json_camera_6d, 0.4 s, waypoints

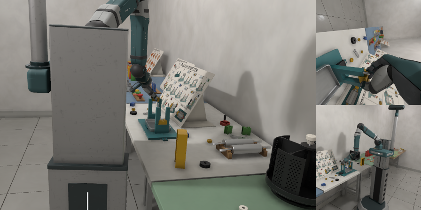R -17 -40 1617, 57 73 38, -25 -29 92, 18, tips 16 30 124, 22 63 125, 4 63 125. Base. Camera 1389, 6 -96 -26
{"arm": {"position": [-0.017, -0.040, 1.617], "rotation": [-0.783, 0.622, -0.019, -0.251, -0.287, 0.924], "gripper": 0.018, "thumb": [0.016, 0.030, 0.124], "index": [0.022, 0.063, 0.125], "middle": [0.004, 0.063, 0.125]}, "base": [0.000, 0.000, 0.000]}

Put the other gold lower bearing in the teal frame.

{"arm": {"position": [-0.020, 0.005, 1.630], "rotation": [-0.782, 0.623, -0.026, -0.254, -0.281, 0.926], "gripper": 0.003, "thumb": [0.017, 0.047, 0.119], "index": [0.021, 0.051, 0.121], "middle": [0.005, 0.057, 0.123]}, "base": [0.000, 0.000, 0.000]}
